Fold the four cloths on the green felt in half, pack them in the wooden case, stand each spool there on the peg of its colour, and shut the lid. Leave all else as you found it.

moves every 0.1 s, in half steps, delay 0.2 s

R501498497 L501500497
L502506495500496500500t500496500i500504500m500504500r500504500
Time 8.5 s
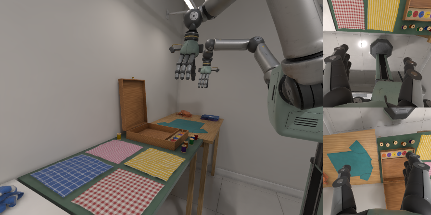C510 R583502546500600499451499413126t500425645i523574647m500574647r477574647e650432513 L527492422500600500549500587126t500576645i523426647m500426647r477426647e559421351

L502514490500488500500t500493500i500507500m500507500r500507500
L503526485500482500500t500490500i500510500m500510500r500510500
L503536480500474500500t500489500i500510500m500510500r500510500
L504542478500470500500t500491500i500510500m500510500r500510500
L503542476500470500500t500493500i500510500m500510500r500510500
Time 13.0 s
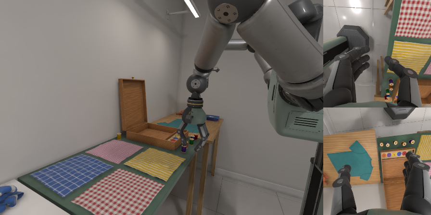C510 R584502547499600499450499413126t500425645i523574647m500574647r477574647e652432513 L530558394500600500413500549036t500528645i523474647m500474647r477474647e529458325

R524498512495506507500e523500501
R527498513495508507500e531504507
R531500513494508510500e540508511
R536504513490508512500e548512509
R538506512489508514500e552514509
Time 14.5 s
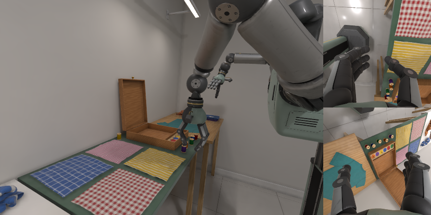C510 R604514549458584466447447433126t500425645i523574647m500574647r477574647e693451522 L531558394500600500413500549036t500528645i523474647m500474647r477474647e529458325

R480552461477496521500e524596528
R469554458480494522500e510600528
R457552452482490521500e496602531
R446554444482488518500e478598532
R437552436485486515500e462598531
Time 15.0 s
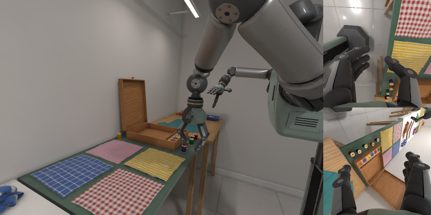C510 R598528539445564447464424445126t500425645i523574647m500574647r477574647e702476529 L531558394500600500413500549036t500528645i523474647m500474647r477474647e529458325

R430546426489482514500e449596528 L501500497
R425538415491478514500e433586528
R417528401494474514500e420576523
R417518392497472513500e407566521
R420512379501468511500e394558517
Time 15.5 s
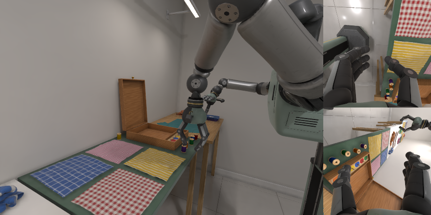C510 R579541519448549430485414451126t500425645i523574647m500574647r477574647e691502537 L531558394500600500413500549036t500528645i523474647m500474647r477474647e529458325

R423506373504466512500e387544511
R430500369508466512500e383522509
R439494369513464511500e381506501
R452492367514462511500e376496495
R463494373519462510500e378486487
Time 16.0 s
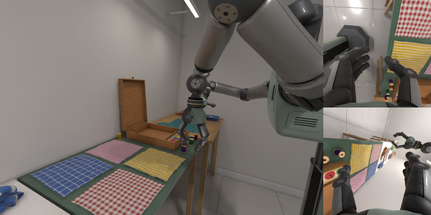C510 R558543486467548418510416447126t500425645i523574647m500574647r477574647e662515541 L530558394500600500413500549036t500528645i523474647m500474647r477474647e529458325

R474498380523464510500e384470481
R483500385525464509500e387462473
R490502395528464510500e390452467
R498506409531466511500e404444462
R504512421532468510500e411438458
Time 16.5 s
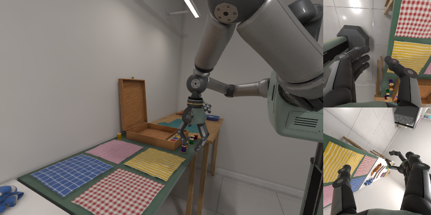C510 R550543450494565424541432439126t500425645i523574647m500574647r477574647e624506535 L530558394500600500413500549036t500528645i523474647m500474647r477474647e529458325

R507516431532468510500e416440451
R510518445532472510500e430436448
R511520456534472509500e435432444
R510520468534474509500e443436442
R509520478532476510500e453438443
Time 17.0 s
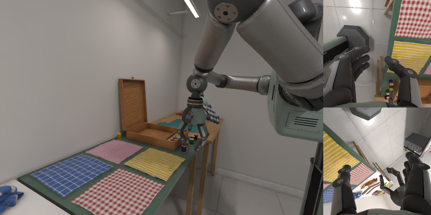C510 R552548434505583445563455437126t500425645i523574647m500574647r477574647e606493525 L530558394500600500413500549036t500528645i523474647m500474647r477474647e529457325

R509520486532478510500e461442446
R509518495531482509500e466450448
R505516502529484508500e472456451
R503512505527484509500e478456453
R502510508524486508500e482464457
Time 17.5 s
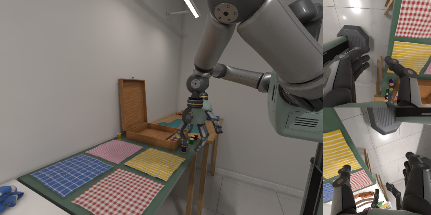C510 R553554430506596474578479442126t500425645i523574647m500574647r477574647e594477510 L530558394500600500413500549036t500528645i523474647m500474647r477474647e529458325

R503508510521488505500e487468462
R503508510518490504500e490474467
R500504509514492506500e492478472
R502502508512494505500e495482478
R502502508508496503500e495488482
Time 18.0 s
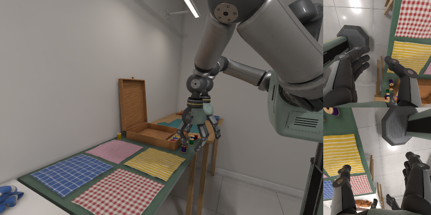C510 R553558433502600494586495449126t500425645i523574647m500574647r477574647e590467498 L530558394500600500413500549036t500528645i523474647m500474647r477474647e529458325

R503500505505498502500
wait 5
R504498500
hold
R505498502
hold
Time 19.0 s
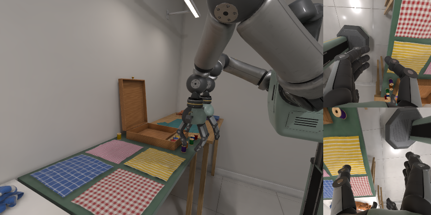C510 R553558434500600500587500451126t500425645i523574647m500574647r477574647e589464495 L530558394500600500413500549036t500528645i523474647m500474647r477474647e529458325

hold
B501501500
B504507500
B508518500
B514529500
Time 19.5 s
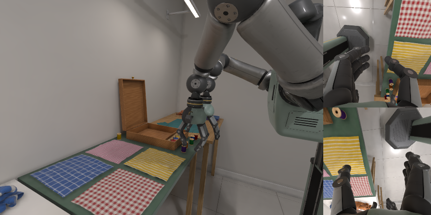C510 R553558434500600500587500451126t500425645i523574647m500574647r477574647e589463495 L530558394500600500413500549036t500528645i523474647m500474647r477474647e529458325

B519539501
B523546501
B526553501
B528556500
B529558501
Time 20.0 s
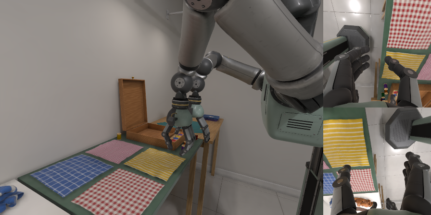C510 R535558422500600500587500451126t500425645i523574647m500574647r477574647e573464484 L512558381500600500413500549036t500528645i523474647m500474647r477474647e513458315

B528557501
B526553501
B523547500
B521542500
B516531500
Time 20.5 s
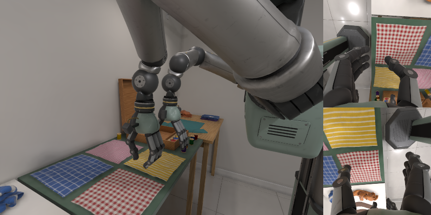C510 R506558402500600500587500452126t500425645i523574647m500574647r477574647e545463465 L483558361500600500412500548036t500528645i523474647m500474647r477474647e486458295

B511522501
B505511501
hold
hold
hold
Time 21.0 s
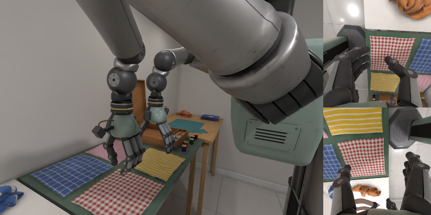C510 R494558394500600500587500452126t500425645i523574647m500574647r477574647e531463455 L472558353500600500412500548036t500528645i523474647m500474647r477474647e471457285

R499500498
hold
hold
hold
hold
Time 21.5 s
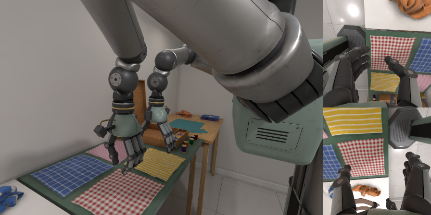C510 R494558394500600500588500452126t500425645i523574647m500574647r477574647e530464454 L472558353500600500412500548036t500528645i523474647m500474647r477474647e471458285

hold
R503500501
R503504501t500503500i500496500m500496500r500496500 L503504501
R503510501t500507500i500493500m500493500r500493500e500496496 L503510501
R504516500t500510500i500491500m500491500r500491500e497498495 L504516500
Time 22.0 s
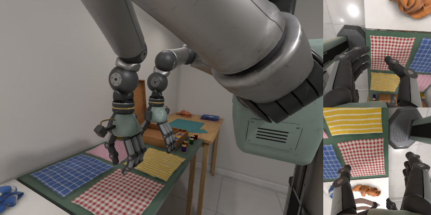C510 R495558394500600500587500452126t500425645i523574647m500574647r477574647e530464455 L472558353500600500412500548036t500528645i523474647m500474647r477474647e471458285

R505520502t500510500i500490500m500490500r500490500e495508498 L507520501
R505524502t500509500i500490500m500490500r500490500 L505524502
R505524502t500507499i500489499m500489499r500489499 L505522502e487524505
R505522502t500506499i500489499m500489499r500489499 L505522502e486530503
R505522502t500506500i500489500m500489500r500489500 L505522502e487528505
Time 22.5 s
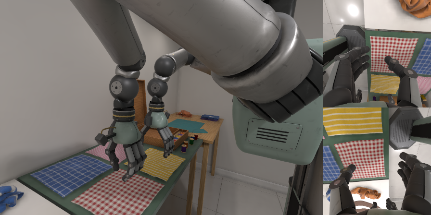C510 R495564394500600500588500452103t500438646i523559647m500559647r477559647e530465454 L473564353500600500412500548036t500528645i523474647m500474647r477474647e469460287

R505522502t500507499i500490500m500490500r500490500 L505522502
R505522502t500508499i500489500m500489500r500489500 L505522502
R505522502t500509500i500489500m500489500r500489500 L505522502
R503522501t500510500i500488500m500488500r500488500 L504522500
R503522501500498500500t500510500i500488500m500488500r500488500 L504522500
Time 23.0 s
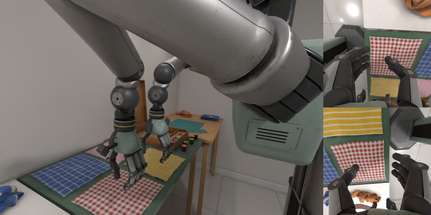C510 R496570394500600500588500452077t500447645i523542646m500542646r477542646e528469454 L473570354500600500412500548036t500528645i523474647m500474647r477474647e466466288

R505524502t500510500i500489500m500489500r500489500 L505522502500498500500
R505522502t500510500i500495500m500495500r500495500 L505522502
R505522502t500511500i500496500m500496500r500496500 L505522502e490524507
R505522502t500511500 L505520502e490528503
R505522502t500503500 L505522502e490528503
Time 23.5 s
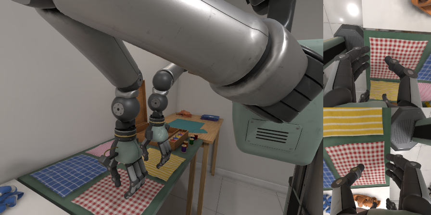C510 R496577394500600500588500452050t500461645i523528646m500528646r477528646e526473454 L474577354500600500412500548036t500528645i523474647m500474647r477474647e464470290

R505522502t500513497i500492498m500492498r500492498 L505522502
R504522503t500502500i500499500m500499500r500499500 L505522502
R504524503t500504500 L505522502
R505524502i500503501m500503501r500503501 L505522502
R504522500 L505522502
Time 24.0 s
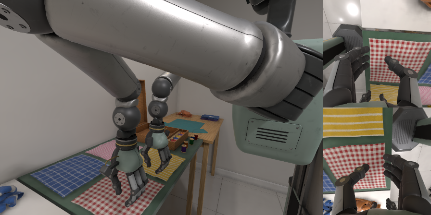C510 R496583395500600500588500452034t500471644i523523646m500523646r477523646e525477454 L475583354500600500412500548036t500528645i523474647m500474647r477474647e462476291

R503520501 L504522500e494526501
R505522502 L504522500e494532501
R505524502 L505522502e494528501
R505522502 L504520503
R505522502 L505520502
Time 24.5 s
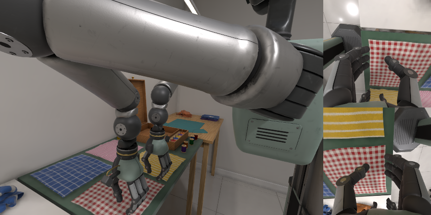C510 R497590395500600500588500452036t500472645i523525647m500525647r477525647e524482454 L475590354500600500412500548036t500528645i523474647m500474647r477474647e460482292

R504518500 L505518502
R503516501 L504516500
R503512501 L503512501
R503508501 L504508503
hold
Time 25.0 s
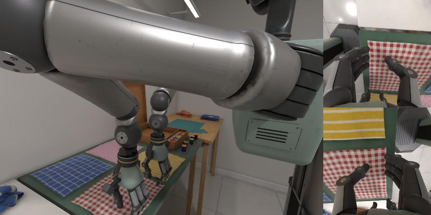C510 R497596395500600500588500453036t500472645i523525647m500525647r477525647e523486453 L476596354500600500412500548036t500528645i523474647m500474647r477474647e460486294

hold
hold
hold
R503504501e499496498 L502504499
R504508503 L503510501
R503512501 L503514501
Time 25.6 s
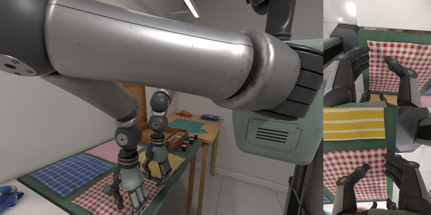C510 R497597395500600500588500452036t500472645i523525647m500525647r477525647e523487453 L476597355500600500412500548036t500528645i523474647m500474647r477474647e459487294

R503518501499498498500 L501518502
R503520501 L503520501499498498500
R504518503 L503518501
R503514501 L501516502
R503512501 L503514501
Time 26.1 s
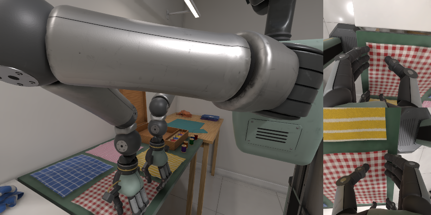C510 R497601395501600499588499453036t500472645i523525647m500525647r477525647e522489452 L476602355501600499412501547036t500528645i523474647m500474647r477474647e459490295

R503510501499500498500 L503510501
R503506501 L503506501499500498500e499512498
Lt500501500e500516500
R503506501t500500501
Ri500501500
